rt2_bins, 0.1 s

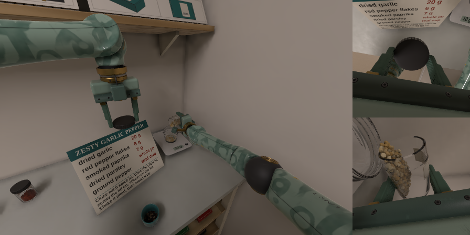R 830 -104 138, 96 28 -8, 5 12 99, 60. L 526 108 315, 1 0 -100, 39 -92 0, 64. Base. Camera 171 -11 507, 87 -10 -48, -12 -99 0

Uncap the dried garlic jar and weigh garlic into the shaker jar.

0 128 129 129 122 126 129 139 128 128 128 128 128 128 130 128 128 128
